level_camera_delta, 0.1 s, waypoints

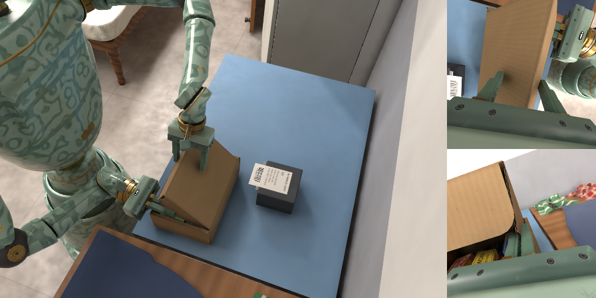R -135 957 452, 91 2 -42, -42 7 -91, 3. L -90 884 565, -9 97 -22, -94 -1 35, 66. Base. Camera 1063, 0 83 56, 100 0 0

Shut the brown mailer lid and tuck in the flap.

R500500500499500500502 L501502500500499501499 B500500500
